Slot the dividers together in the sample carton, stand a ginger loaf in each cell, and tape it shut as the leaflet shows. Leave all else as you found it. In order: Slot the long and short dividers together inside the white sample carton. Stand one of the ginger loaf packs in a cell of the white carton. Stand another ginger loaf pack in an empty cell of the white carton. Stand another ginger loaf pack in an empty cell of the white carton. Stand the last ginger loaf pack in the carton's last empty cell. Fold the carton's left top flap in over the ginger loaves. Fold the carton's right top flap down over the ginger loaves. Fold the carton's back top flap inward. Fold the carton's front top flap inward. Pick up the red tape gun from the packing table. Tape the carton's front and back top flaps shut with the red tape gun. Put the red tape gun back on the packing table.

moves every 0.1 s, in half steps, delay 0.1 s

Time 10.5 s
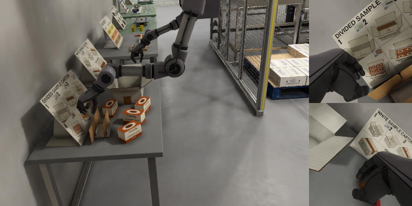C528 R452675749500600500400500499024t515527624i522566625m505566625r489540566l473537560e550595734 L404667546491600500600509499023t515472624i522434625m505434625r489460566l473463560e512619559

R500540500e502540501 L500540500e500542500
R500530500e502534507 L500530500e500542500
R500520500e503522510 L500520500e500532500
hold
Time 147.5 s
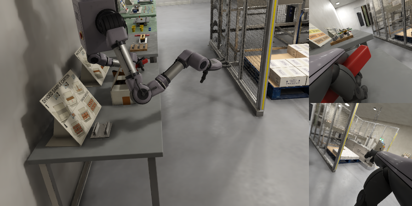C528 R566652608514588545576461552096t515462607i529633604m505633605r481633602l455624584e470647545 L458705794532591526504526404000t513472621i520470587m505471583r490476579l476474575e380646712

Lt500498500i500502493r500500493
hold
hold
Lr500499495
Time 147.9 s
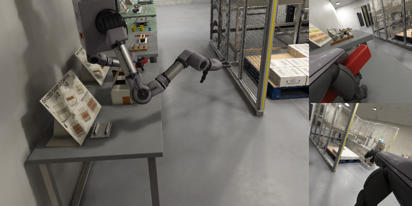C528 R566652608514588545576461552096t515462607i529633604m505633605r481633602l455624584e470647545 L458705794532591526504526404000t514470622i520471582m505469581r490475576l475472573e380646712

Lt500498500m500498500l500499499
Lt500497500
Lt500497499m500497500l500499499
L499494502498500503500l500499499
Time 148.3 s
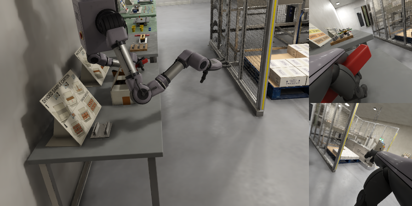C528 R566652608514588545576461552096t515462607i529633604m505633605r481633602l455624584e470647545 L458705794532591526504526404000t514469622i520471582m505468581r490474576l475472573e380646712

L497474500490500513500t500497499m500497500l500499499
L494454498479500524500
L492446494474500531500
L490444493473500532500i500500498
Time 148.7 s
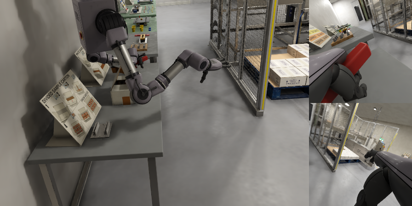C528 R566652608514588545576461552096t515462607i529633604m505633605r481633602l455624584e470647545 L457699793522596518502518402000t514468621i520471580m505465581r490473576l475470574e379644715

L492444491473500532500
L495446494474502531500i500499498
L495466496483502522500i500499498
L498486499
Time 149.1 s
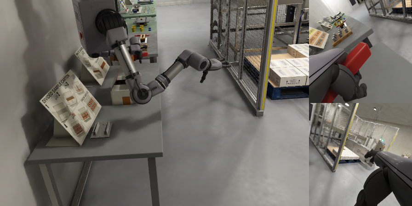C528 R566652609514588545576461552096t515462607i529633604m505633605r481633602l455624584e470647545 L455688791504600502499502400000t514467621i520470580m505464581r490473576l475470574e380640723

hold
L500498500496500505500
hold
hold
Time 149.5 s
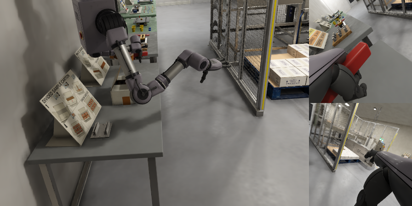C528 R566652608514588545576461552096t515462607i529633604m505633605r481633602l455624584e470647545 L454688791501600501499501400000t514467621i520470580m505464581r490473576l475470574e381639724

Li500498497m500501492r500498496l500501494
L499498502496500505500m500503490r500500493l500503491
Lm500502490
Lm500502490
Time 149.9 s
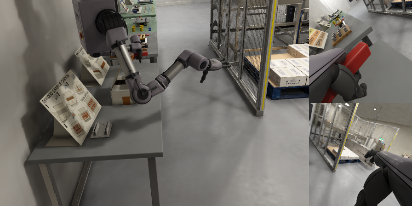C528 R566652608514588545576461552096t515462607i529633604m505633605r481633602l455624584e470647545 L454688791500600500499500400000t514467621i520469579m505465578r490472575l475471571e382639725

L500496500m500502490
hold
hold
hold
hold
Li500498497m500501492r500500493l500501493
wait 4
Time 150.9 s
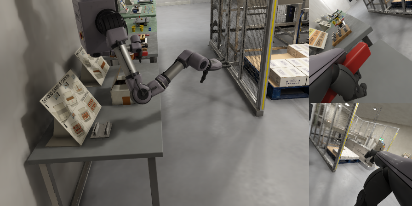C528 R566652608514588545576461552096t515462607i529633604m505633605r481633602l455624584e470647545 L454688791500600500499500400000t514467621i520469578m505466577r490472574l475471570e382639725

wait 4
Ri500499501m500499501
Rt500505505i499493508m500486506r501491505l500501499
Rt500513510i498483515m500444506r504454512l504482515
Rt500521514i497475518m500419482r507418491l513440518
Rt500519511i498482512m500431464r506421462l517418490
Rt500513507i499487507m500464464l513436463
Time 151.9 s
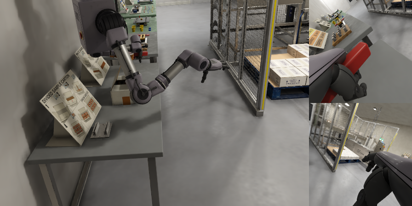C528 R566652608514588545576461552096t515474616i527618618m505579610r485587613l460602600e470647545 L454688791500600500499500400000t514467621i520469578m505466577r490472574l475471570e382639725

Rt500507503m500489485r501486474l505471462
Rt500503501m500498494r500498492
Rm500500498r500499494l500499494
Rl500500495
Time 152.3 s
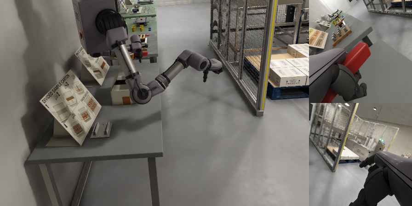C528 R566652608514588545576461552071t515487623i526605624m505543577r489540571l473537564e470647545 L454688791500600500499500400000t514467621i520469578m505466577r490472574l475471570e382639725

Rr500500497
hold
hold
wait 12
R467506523500482503500 L527462478499516502500
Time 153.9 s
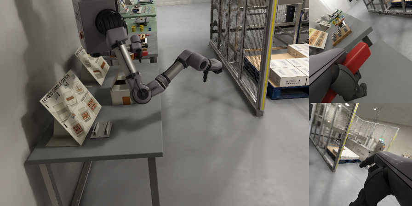C528 R566652608514588545576461552071t515488623i526605624m505544575r489540566l473537559e470647545 L454688791500600500499500400000t514467621i520469578m505466577r490472574l475471570e382639725

R434512547500466507500 L552426454499532502500
R425512556498460509500 L560412448498538503500
R422512559498458509500 L561410446496540502500
R425512556500458507500 L560412448496540502500
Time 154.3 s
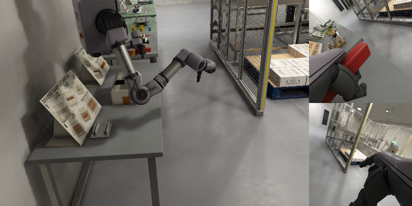C528 R554654616502589546566464566071t515488623i526605624m505544575r489540566l473537559e468649548 L463676783500600501480501402000t514467621i520469578m505466577r490472574l475471570e383639725

R421514558501456508500 L562410445498540503500
R422512556500458510500 L562414445498540503500
R429510554498460509500 L564416443496542502500
R453506535499474504500 L568424441498544503500
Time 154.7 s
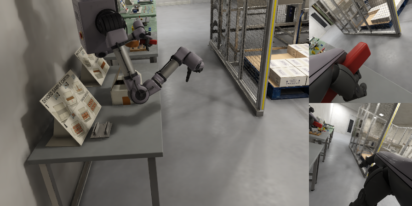C528 R537657628483588543544468584071t515488623i526605624m505544575r489540566l473537559e466652559 L476657771500600500452500412000t514467621i520469578m505466577r490472574l475471570e392641726

R482502514 L571434436498546503500
L577446428498550503500
L580454428498552503500
L585462429499554502500
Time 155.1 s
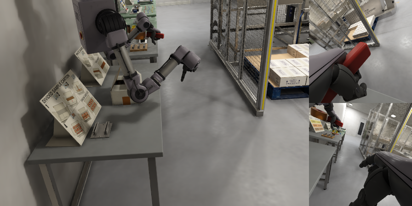C528 R530658632476588541535469588071t515488623i526605624m505544575r489540566l473537559e465653565 L491643757500600500425500434000t514467621i520469578m505466577r490472574l475471570e412645719

R502500501 L585468424499556502500
L584472423500554503500
L579472429500550503500
L550480458500532503500
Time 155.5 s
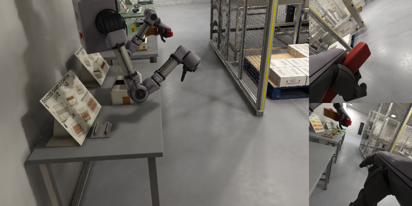C528 R530658632476588541535469588071t515488623i526605624m505544575r489540566l473537559e465653565 L510637740500600499405499469000t514467621i520469578m505466577r490472574l475471570e436644706

hold
hold
hold
L500498500503500500500
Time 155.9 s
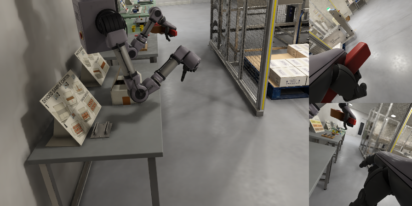C528 R530658633476588541535469588071t515488623i526605624m505544575r489540566l473537559e465653565 L516634735499600498401499483000t514467621i520469578m505466577r490472574l475471570e444641703

L500496500504500501500
hold
B500499503
L502498501503500502500 B500496508
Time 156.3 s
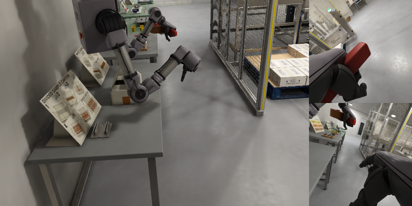C528 R530658632476588541535469588071t515488623i526605624m505544575r489540566l473537559e465653565 L516634735500600499401500483000t514467621i520469578m505466577r490472574l475471570e444642702

B499493513
B499489519
B499486525
L500496503503500502500 B499484531
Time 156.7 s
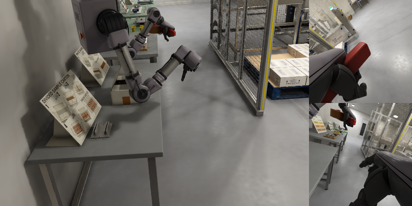C528 R531658634475588540532469589071t515488623i526605624m505544575r489540566l473537559e468653564 L513634736500600500402500480000t514467621i520469578m505466577r490472574l475471570e442642700

B499481536
L499498502 B499479540
B498476546
B498474550
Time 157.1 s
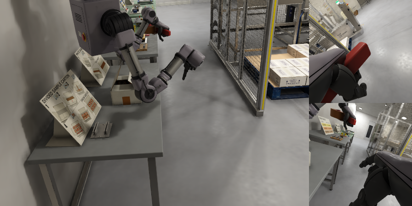C528 R531658639471588537522469592071t515488623i526605624m505544575r489540566l473537559e476653563 L503634739500600500405500469000t514467621i520469578m505466577r490472574l475471570e435642695

B498470555
B499468559
B499467562
B499465567
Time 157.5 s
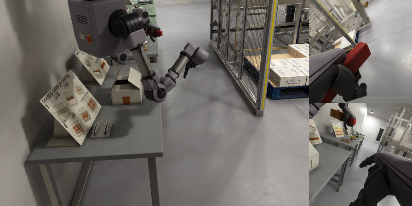C528 R531658646465588531507469595071t515488623i526605624m505544575r489540566l473537559e489653562 L487634739500600500411500454000t514467621i520469578m505466577r490472574l475471570e427642686

B498463570
B498461575
B499459577
B499458579
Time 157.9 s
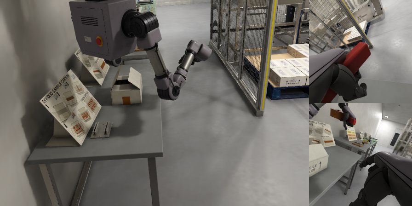C528 R529658656459588523487469594071t515488623i526605624m505544575r489540566l473537559e506653564 L466634737500600500423500436000t514467621i520469578m505466577r490472574l475471570e419642673

L500496503502500504500 B499456582
L500498500502500504500 B499457581
B499456583
L500496503502500504500 B499455585
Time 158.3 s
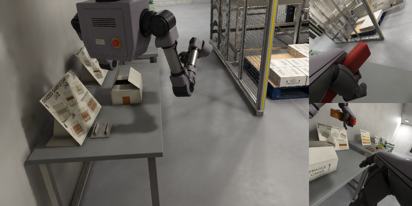C528 R525658665455588512464469588071t515488623i526605624m505544575r489540566l473537559e525653572 L443635729500600500441500420000t514467621i520469578m505466577r490472574l475471570e414642655

B499454586
B499455585
B499456584
B499455584
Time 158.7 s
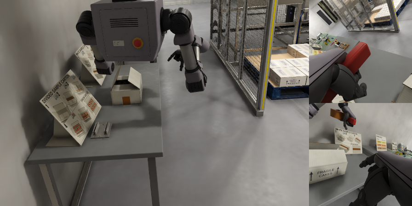C528 R516658676453588499440469574071t515488623i526605624m505544575r489540566l473537559e545653587 L420634713500600501466501406000t514467621i520469578m505466577r490472574l475471570e413642631

B498455585
L503498500500500503500 B498457581
B499458580
B499458578
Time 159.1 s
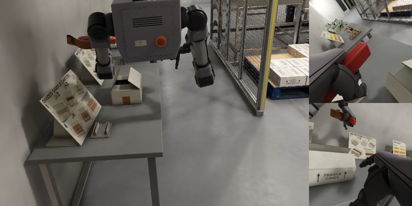C528 R508658681455588488425469559071t515488623i526605624m505544575r489540566l473537559e554653600 L406634696500600502488502401000t514467621i520469578m505466577r490472574l475471570e417642617

B499459576
B499461574
B499463571
B498464568
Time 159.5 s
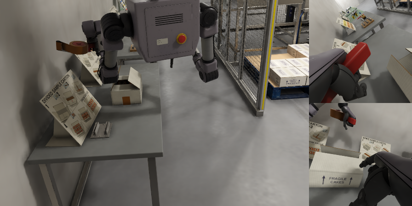C528 R499658685458588478414469540071t515488623i526605624m505544575r489540566l473537559e562653617 L396634677500600502511502401000t514467621i520469578m505466577r490472574l475471570e425642602

B498466563
B498468549
B498471521
L499498502499500502500 B498474501
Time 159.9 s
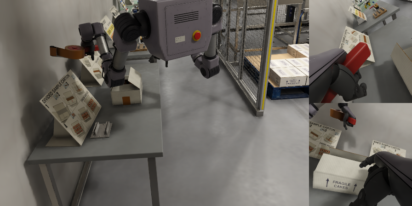C528 R491658687463588471408469523071t515488623i526605624m505544575r489540566l473537559e567653632 L391634659499600502530502405000t514467621i520469578m505466577r490472574l475471570e434642591

B498476498
L498498499496500502500 B498479499
L496496499493500502500 B498481500
B498483501
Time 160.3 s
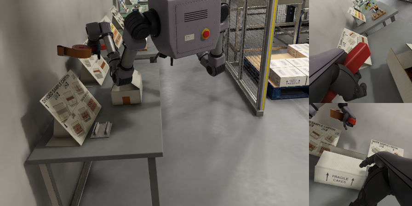C528 R501658692463588471408469523071t515488623i526605624m505544575r489540566l473537559e577653636 L401635664500600502530502405000t514467621i520469578m505466577r490472574l475471570e444642595

B498486500
L497496498496500502500 B499490500
L497496498 B499493500
B500496500
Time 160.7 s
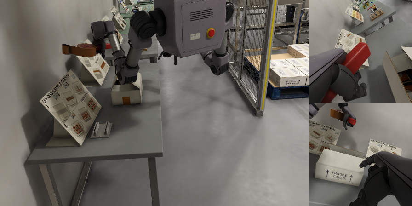C528 R507658694463588471408469523071t515488623i526605624m505544575r489540566l473537559e582653638 L407635666500600501530501405000t514467621i520469578m505466577r490472574l475471570e449642598

hold
hold
hold
hold
